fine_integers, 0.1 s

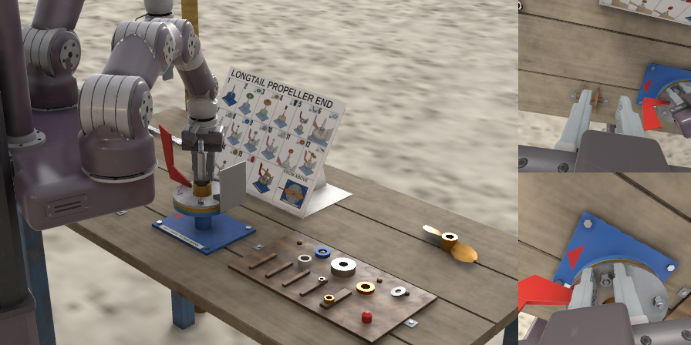R 407 205 107, 0 0 -100, 81 -58 -1, 23. L 401 414 307, 0 0 -100, 26 -96 0, 30. Base. Camera -368 -1420 945, 45 79 -42, 87 -50 0
40730,20519,10673,-27880,-14351,17,2257,40109,41405,30706,31139,4158,26,3022,0,0,0

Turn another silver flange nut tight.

40478,20610,10660,-23181,-21231,-9,2257,40125,41413,30703,31141,4158,25,3022,-1,-2,-1
